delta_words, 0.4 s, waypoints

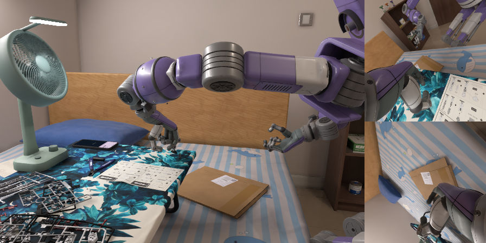R 327 317 1086, -96 -25 15, -22 95 21, 23, tips 17 21 107, 17 73 108, 6 43 74, -10 40 66. L -54 308 859, -4 100 -5, -82 -6 -57, 7, tips 17 -31 107, 18 -63 107, 6 -43 74, -10 -40 66. Camera 563, 0 24 97, 100 -1 0

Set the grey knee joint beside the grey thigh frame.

R right 0t500500500i500500500m500500500r500500500 L left 10 down 8 away 3 ccw 31 tipright 5 open 1t500500500i500500500m500500500r500500500
